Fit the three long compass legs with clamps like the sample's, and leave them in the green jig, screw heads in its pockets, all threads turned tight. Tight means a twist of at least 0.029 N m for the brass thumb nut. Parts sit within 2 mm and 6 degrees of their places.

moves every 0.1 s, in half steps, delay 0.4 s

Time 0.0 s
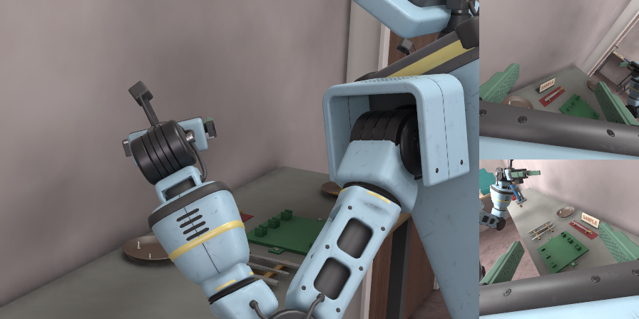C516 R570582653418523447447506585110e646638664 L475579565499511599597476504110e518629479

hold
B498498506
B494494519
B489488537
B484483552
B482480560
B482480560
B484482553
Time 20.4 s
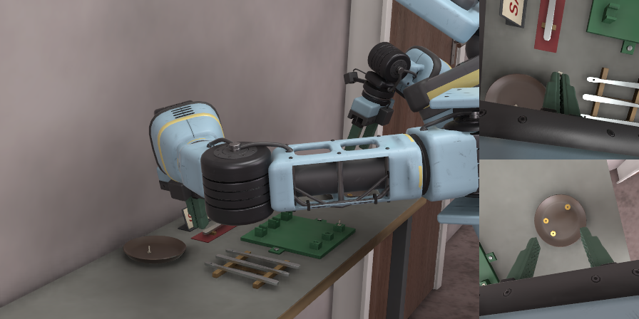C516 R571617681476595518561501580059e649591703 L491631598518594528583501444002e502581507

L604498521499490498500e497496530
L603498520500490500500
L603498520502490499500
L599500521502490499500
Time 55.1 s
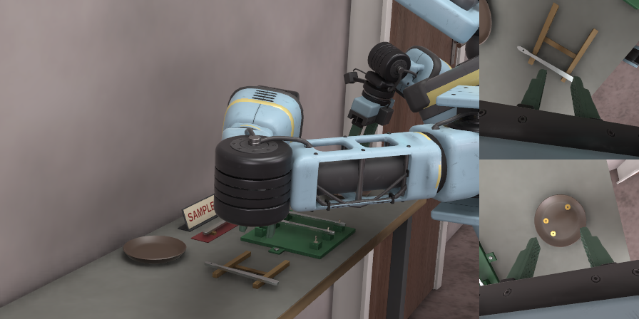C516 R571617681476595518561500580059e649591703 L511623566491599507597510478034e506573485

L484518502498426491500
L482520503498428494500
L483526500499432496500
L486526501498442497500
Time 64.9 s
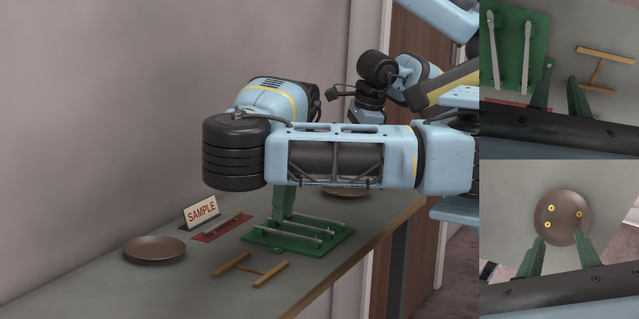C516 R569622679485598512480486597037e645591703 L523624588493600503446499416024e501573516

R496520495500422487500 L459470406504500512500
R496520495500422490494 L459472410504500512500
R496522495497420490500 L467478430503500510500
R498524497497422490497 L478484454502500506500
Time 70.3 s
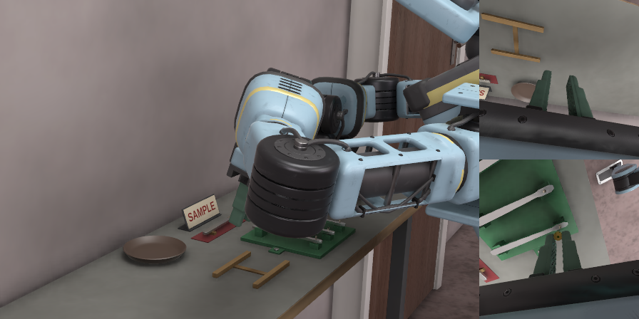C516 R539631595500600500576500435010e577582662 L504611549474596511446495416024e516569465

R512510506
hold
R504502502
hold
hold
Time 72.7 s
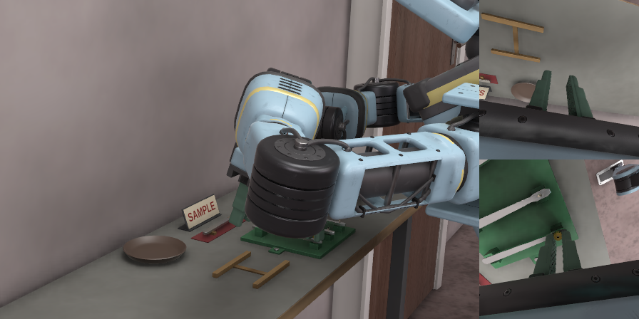C516 R540636595500600500576500435010e577585663 L504611549474596511446495416024e516569465

R498506504500596500500
R499506506500614500500
R499506506500616500500
R500506507500616500500 L500500500
R502506506500616500500
R504506505500616500500
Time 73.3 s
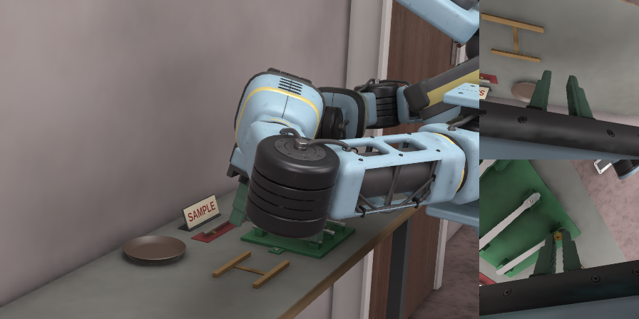C516 R540636595500600500550500414010e577586663 L504611549474596511446495416024e516569465

R504506505500616500500
R505506504500618500500e506528498
R505506504502616499500
R506508501502616499500
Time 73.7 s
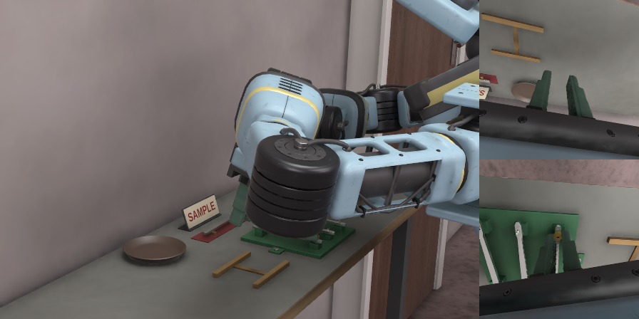C516 R540636597500600500467500406010e578589663 L504611549474596511446495416024e516569465

R506508501500616500500
R506508498500616500500
R506508498500618500500e507534490
R505508496500618500500e508536487
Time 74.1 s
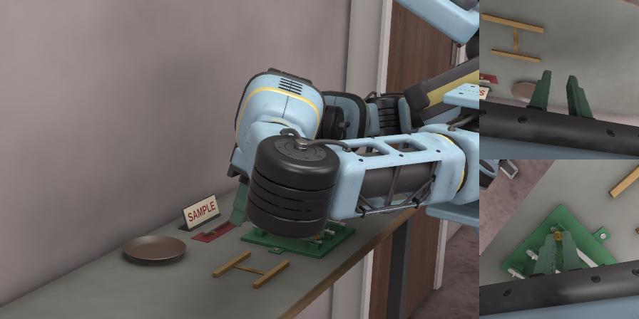C516 R541636597500600500407500463010e579593663 L504611549474596511446495416024e516569465

R505508496500616500500e506534485
R504508495502616499500e505532484
R504508495502616499500e505534481
R501508494502616499500
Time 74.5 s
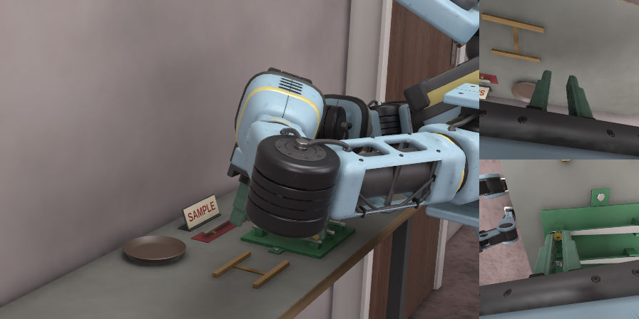C516 R542636597500600500412500547010e580599662 L504611549474596511446495416024e516569465

R501508494500616500500
R499510496500616500500
R499510496502618499500e504524482
R498510497502618499500e502510489
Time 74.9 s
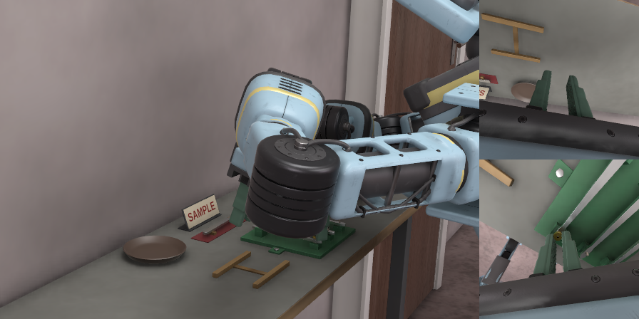C516 R542636596500600500478500598010e581605658 L504611549474596511446495416024e516569465

R496508498502618499500e501504494
R496508498500618500500e499502496
R496506501500608500500e499502498
R498506501502568499500
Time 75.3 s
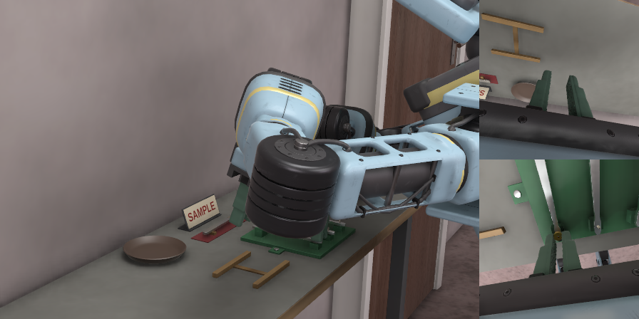C516 R542636595499600500559500581010e582611654 L504611549474596511446495416024e516569465

R500506500500526497500
R501506502499506498500
hold
R501504502
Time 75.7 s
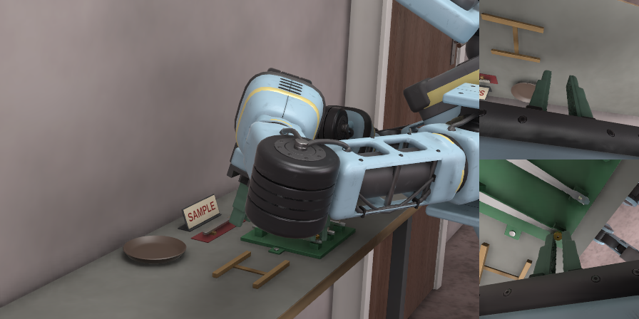C516 R541636595499600500600501510010e582611653 L504611549474596511446495416024e516569465

R500500500e496488505
R500496500e495482506
Re496488505
R500498500
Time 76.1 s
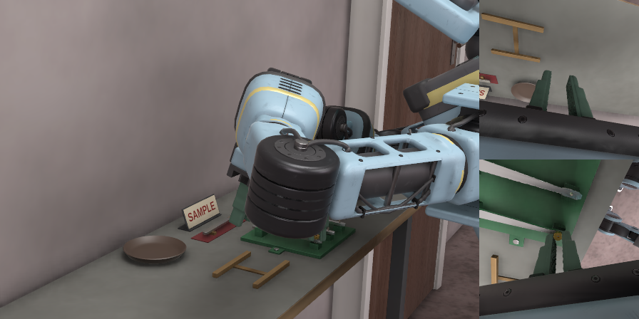C516 R541636595500600500600500498010e582611653 L504611549474596511446495416024e516569465

hold
hold
hold
R500500503
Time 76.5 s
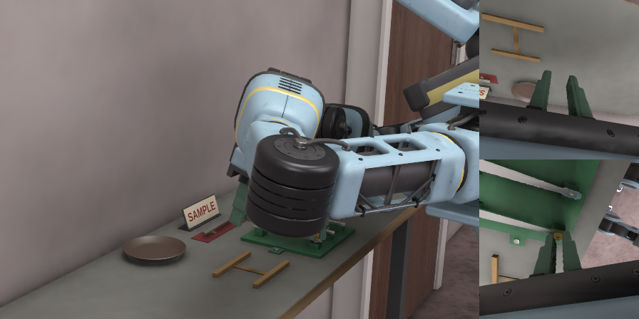C516 R541636595500600500600500498010e581609654 L504611549474596511446495416024e516569465

R500500507e500488513
R502502509e499482518
R502504509e500484517
R501506504e501486514
R500510503e500490510
hold
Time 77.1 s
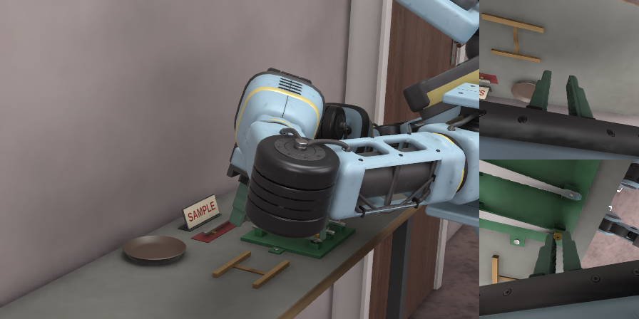C516 R541635595500600500600500498010e581608655 L504611549474596511446495416024e516569465

hold
hold
R500504503e501494504
R500500503e498486507
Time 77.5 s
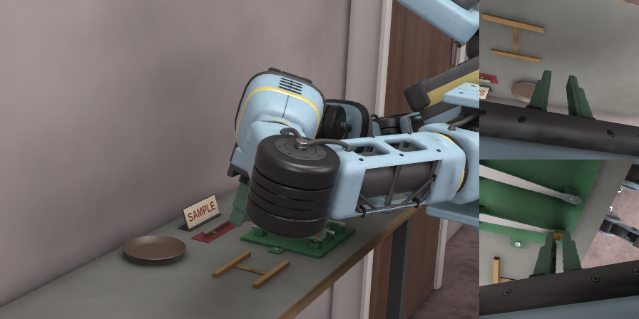C516 R541636596500600500600500498010e581604658 L504611549474596511446495416024e516569465

hold
R500498500
hold
hold
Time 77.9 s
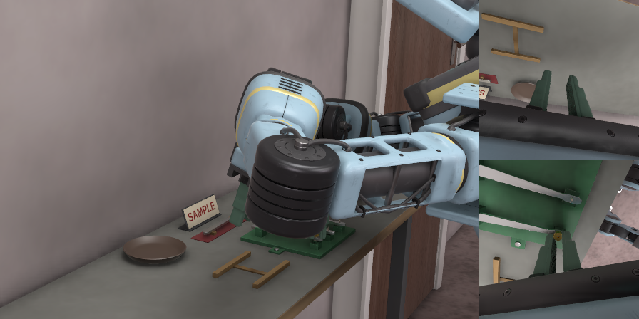C516 R541636596500600500600500498010e581603658 L504611549474596511446495416024e516569465

hold
R500500500501488502500e496484505
R500500500500478500500e495468514
R500502500500478500500e495468514
R500504500500482500500
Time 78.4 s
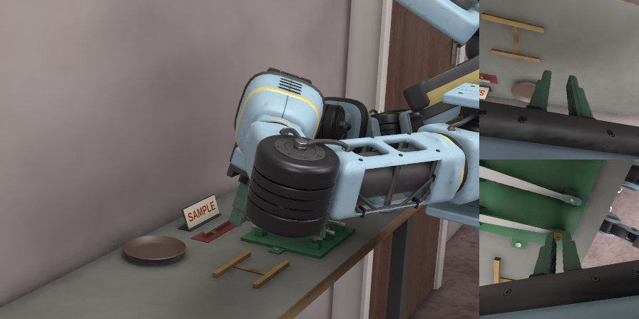C516 R541635596500600500600500498010e580602659 L504611549474596511446495416024e516569465

R500506500500488500500e499484508
R500508500
Re500490507
hold
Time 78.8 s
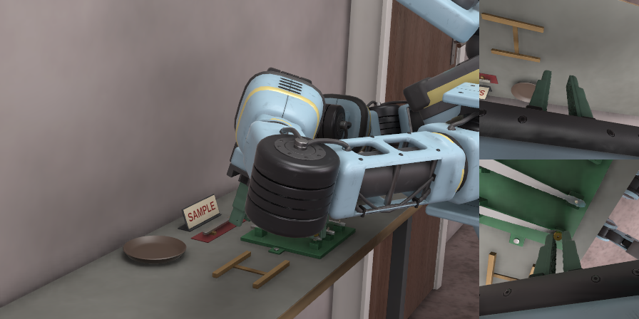C516 R541636596500600501600500510010e580597661 L504611549474596511446495416024e516569465

hold
R500504500
R500498500e498488504
Re499486506
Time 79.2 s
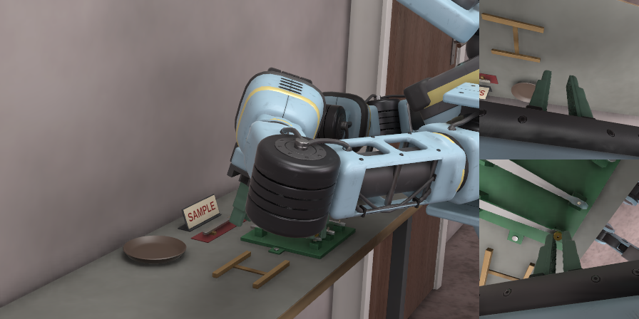C516 R541636596500600501599500515010e579594662 L504611549474596511446495416024e516569465

hold
hold
hold
hold
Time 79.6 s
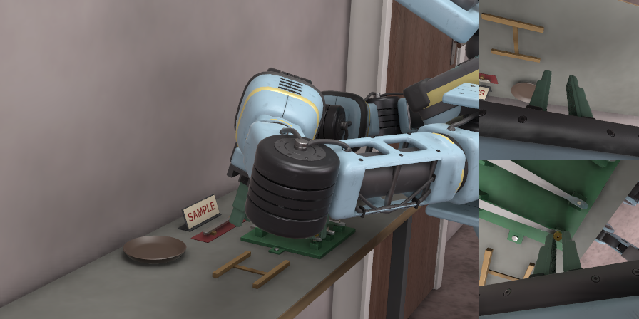C516 R541636596500600501599500515010e579592662 L504611549474596511446495416024e516569465

R500498500500490500500
R500500500500478500500
R501502502500476500500
R501504502500482500500
R500506500500490500500
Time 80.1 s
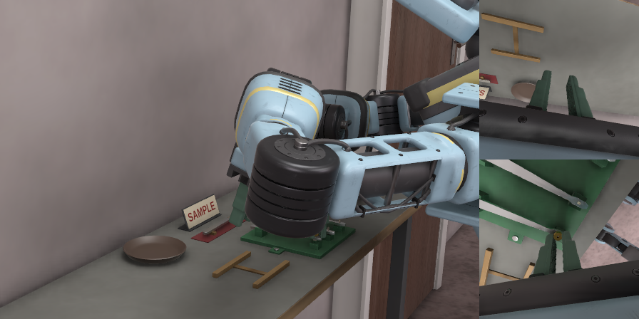C516 R541636596500600501599500515010e579592663 L504611549474596511446495416024e516569465

R500508500
hold
hold
R500502500
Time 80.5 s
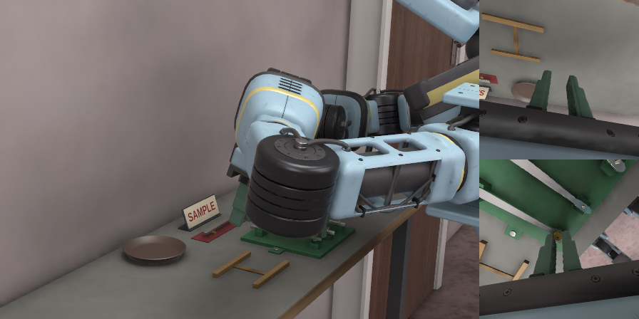C516 R541636597500600501596500530010e579591663 L504611549474596511446495416024e516569465

R500498500
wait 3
R499498498500488500500
R499500498500478500500
R499502498500476500500
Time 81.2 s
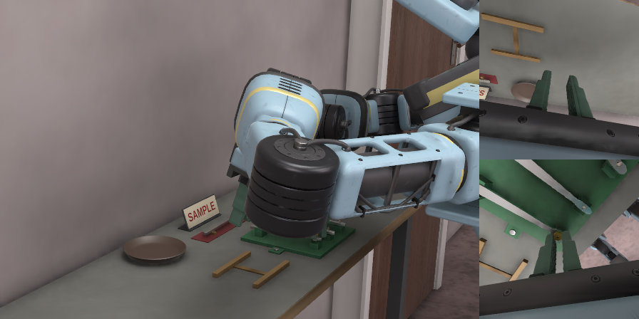C516 R541636597500600501595500531010e579591663 L504611549474596511446495416024e516569465

R500504500500480500500
R500506500
R500508500
hold
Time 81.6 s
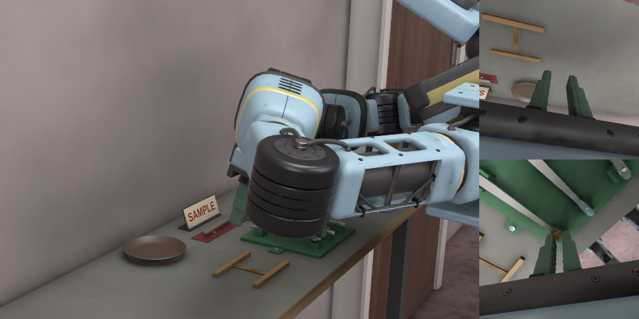C516 R541636596500600501591499541010e579590663 L504611549474596511446495416024e516569465

hold
R500502500
R500498500
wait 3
R500498500500488500500
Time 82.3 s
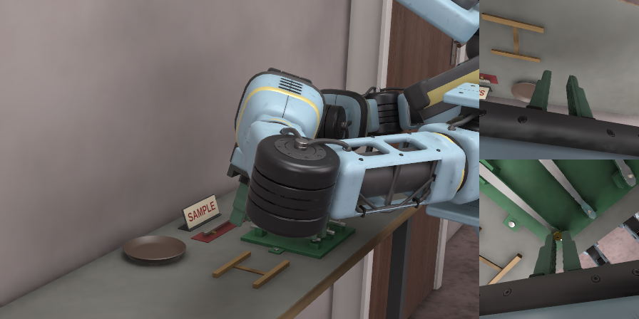C516 R541636596500600501588500547010e579590663 L504611549474596511446495416024e516569465

R498500501500478500500
R500502503500478500500
R501504502500482500500
R500506500500488500500
R500508500
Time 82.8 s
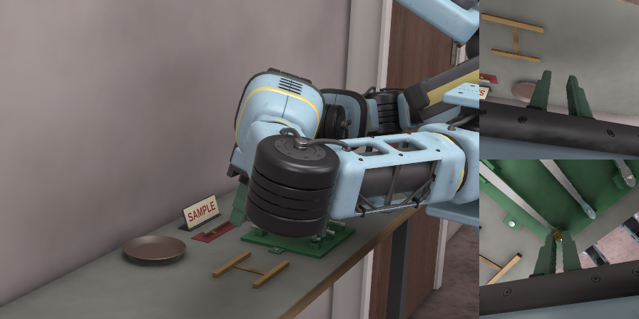C516 R541635596500600501587499550010e578590663 L504611549474596511446495416024e516569465

hold
hold
R500502500
R500498500
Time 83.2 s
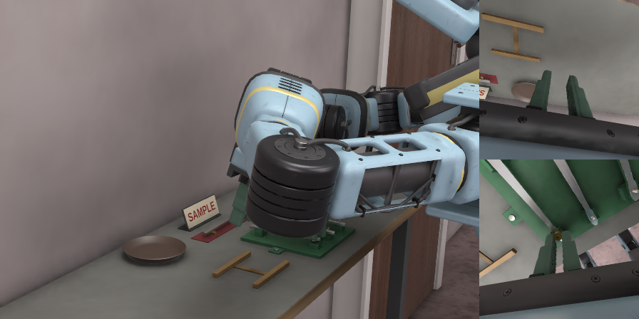C516 R541636597500600501579499561010e579590663 L504611549474596511446495416024e516569465

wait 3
R499498498500490500500
R499500498500478500500
R499502498500476500500
R500504500500482500500
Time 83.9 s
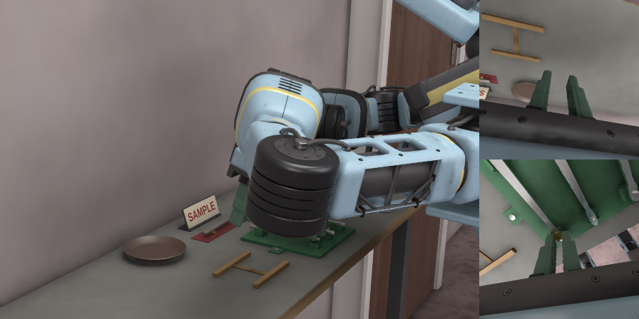C516 R541636597500600501579499561010e579589663 L504611549474596511446495416024e516569465

R500506500498490501500
R500508500
hold
hold
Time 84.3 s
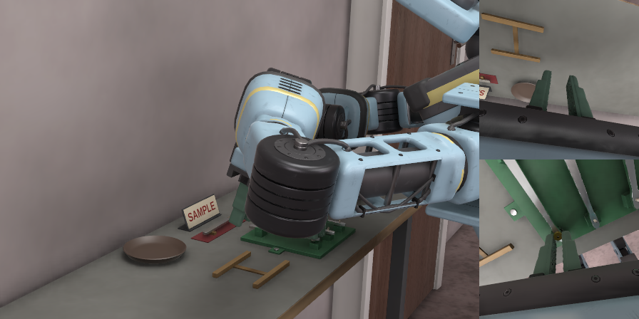C516 R541636597500600501571499570010e578589663 L504611549474596511446495416024e516569465

R500502500500500497500
R500498500
hold
hold
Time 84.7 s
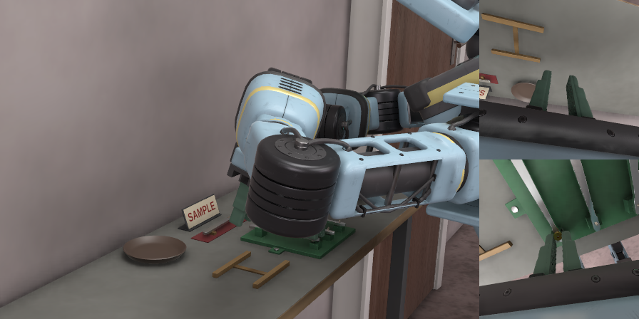C516 R541636597499600500568500574010e579589664 L504611549474596511446495416024e516569465

hold
R500498500500488500500
R500500500500478500500
R500502500500478500500
R500504500498482501500
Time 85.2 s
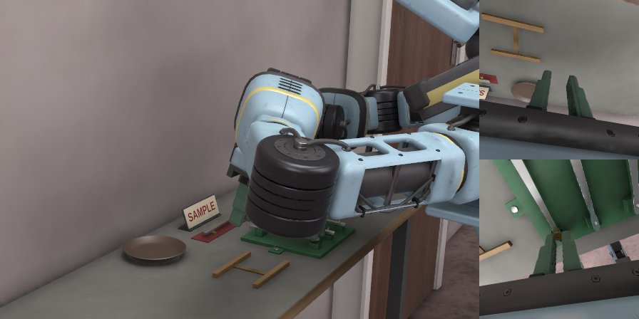C516 R541636597500600501568499574010e578589663 L504611549474596511446495416024e516569465

R500506500498490501500
R500508500500496500500
hold
hold
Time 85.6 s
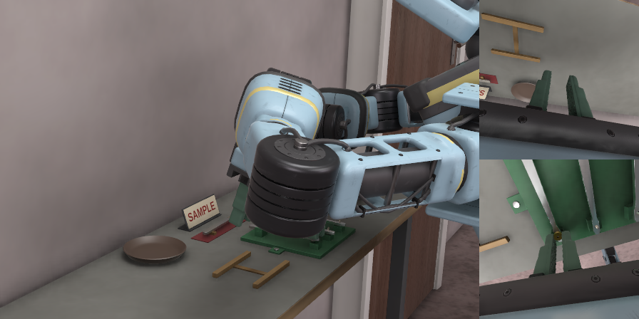C516 R541636597500600501558499581010e578588663 L504611549474596511446495416024e516569465

R500502500
R500498500
hold
hold
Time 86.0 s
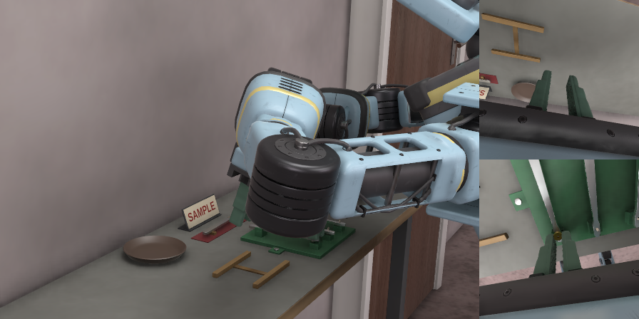C516 R541636597500600500554500584010e578588664 L504611549474596511446495416024e516569465

hold
R500498500500490500500
R500500500500478500500
R500502500500476500500
R500504500500482500500
R500506500500490500500
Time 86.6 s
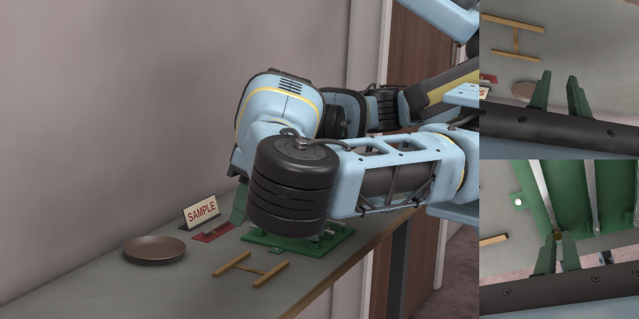C516 R541636597500600500554500584010e578588664 L504611549474596511446495416024e516569465

R500508500
hold
hold
R500502500
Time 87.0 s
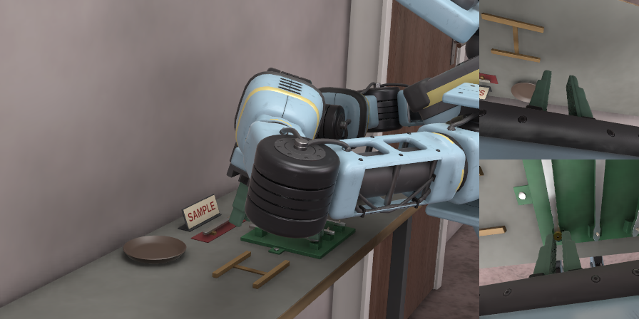C516 R541636596500600500541500591010e578588664 L504611549474596511446495416024e516569465

R500498500
hold
R500498500
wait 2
R500500500500488500500
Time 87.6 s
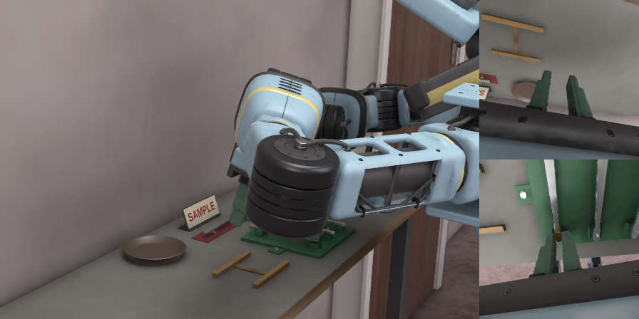C516 R541636596500600500539500592010e578588664 L504611549474596511446495416024e516569465

R500500500500478500500
R498502501500476500500
R498504501500482500500
R500506500500490500500
R500508500
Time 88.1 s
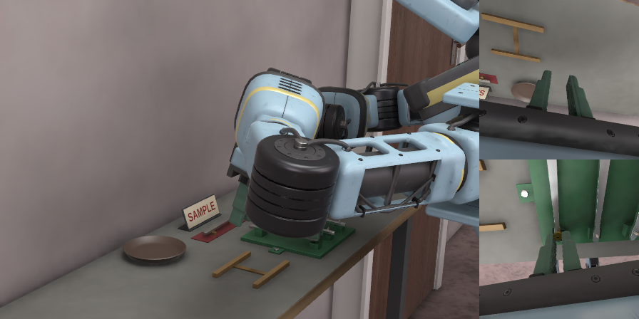C516 R541636596500600500534500594010e578588664 L504611549474596511446495416024e516569465

hold
hold
R500502500
R500498500
